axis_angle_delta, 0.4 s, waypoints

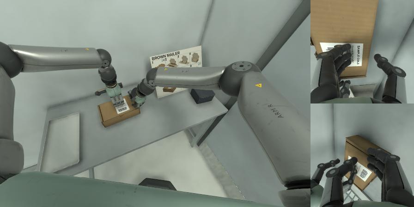R 596 201 91, 30 46 -84, -45 -71 -55, 23, tips 0 -21 145, 23 20 147, 0 20 146, -23 20 147. L 595 311 87, 13 9 -99, 83 54 16, 56, tips 0 39 145, 23 -35 146, 0 -34 146, -23 -36 146. Base. Camera 129 10 664, 62 7 -78, 12 -99 0

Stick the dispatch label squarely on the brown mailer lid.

right position: 0.0 -0.1 0.1; rotation: -0.59 0.73 -0.35 0.2; gripper: 4.5; thumb: 0.0 0.0 0.0; index: 0.0 0.0 0.0; middle: 0.0 2.2 0.4; ring: 0.0 0.0 0.0
left position: -0.2 0.1 1.0; rotation: 0.79 0.56 -0.24 0.3; gripper: 6.4; thumb: 0.0 0.1 0.0; index: 0.0 -0.5 0.1; middle: 0.0 -0.7 0.1; ring: 0.0 -0.7 0.1
base: 0.0 0.0 0.0
